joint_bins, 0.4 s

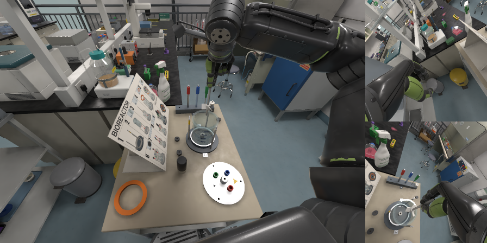R joints 116 46 -91 110 75 -105 92, 482 -225 343, 1 0 -100, 82 -57 1, 0, tips 15 38 124, 24 51 125, 6 51 125, -9 41 59, -21 41 54. L joints 94 69 -42 102 82 -108 27, 423 386 426, 0 1 -100, -100 0 0, 32, tips 15 -23 124, 21 -71 125, 4 -70 125, -12 -71 121, -27 -72 109. Torso joints 464. Base. Head -15 46. Camera 100 -20 583, 67 -18 -72, -26 -97 0

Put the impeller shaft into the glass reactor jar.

111 137 113 149 110 141 149 0 128 128 128 128 128 128 128 128 128 128 128 128 128 128 128 129 128 128 128 128 127 128 85 128 128 128 128 128 128 128 128 128 128 128 128 128 128 128 127 128 128 128 128 128
